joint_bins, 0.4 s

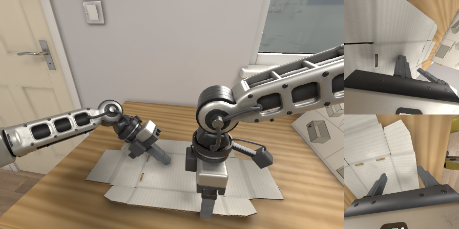R joints 123 22 -119 114 -69 65 -5, 365 -60 821, 3 -1 -100, -100 8 -4, 83. L joints 77 37 -82 85 -62 61 -148, 484 34 795, -7 -71 -70, -7 -69 72, 0. Torso joints 244. Base. Camera 128 3 1144, 88 3 -48, 4 -100 0

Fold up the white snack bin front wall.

129 130 135 103 139 145 104 186 128 128 128 128 128 128 128 0 128 128 128 128
